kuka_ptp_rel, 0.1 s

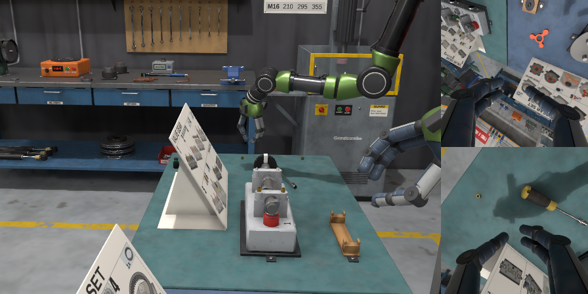R joints 15 9 85 -17 -58 -152, 556 -378 123, -1 1 -100, -78 62 2, 18, tips 0 -18 146, 12 17 146, -12 17 147. L joints 62 12 116 15 -95 -125, 409 573 357, 62 -33 -72, -1 91 -42, 36, tips 0 27 145, 12 -26 146, -12 -26 146. Torso joints 768. Base. Camera 602 1116 585, 4 -95 -32, -100 -5 1

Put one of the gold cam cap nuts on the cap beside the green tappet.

R: PTP_REL {A1 1.89, A2 2.07, A3 -4.65, A4 -1.10, A5 2.44, A6 1.79}
R: GRIP(18.1)
L: GRIP(35.9)
